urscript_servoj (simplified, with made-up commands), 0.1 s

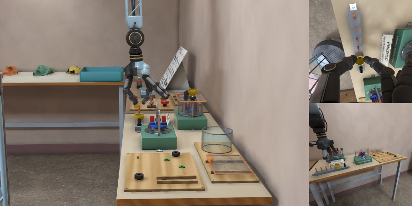R joints -30 74 -4 107 41 -2 13, 549 215 104, 5 -7 -100, 91 -41 8, 16, tips 0 -21 176, 30 125 157, 0 18 178, -30 123 158. Torso joints 909. Camera 5 -1648 484, 31 93 -20, 95 -31 0
servoj([-0.5295, 1.2862, -0.0729, 1.8695, 0.7127, -0.0328, 0.2253])
rq_move(228)
set_thumb([0.000, -0.021, 0.176])
set_index([0.030, 0.125, 0.157])
set_middle([0.000, 0.018, 0.178])
set_ring([-0.030, 0.123, 0.158])
set_torso([0.909])

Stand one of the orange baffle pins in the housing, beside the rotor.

servoj([-0.6284, 1.3318, -0.1467, 1.8141, 0.6886, 0.0277, 0.1986])
rq_move(229)
set_index([0.030, 0.124, 0.157])
set_ring([-0.030, 0.126, 0.156])
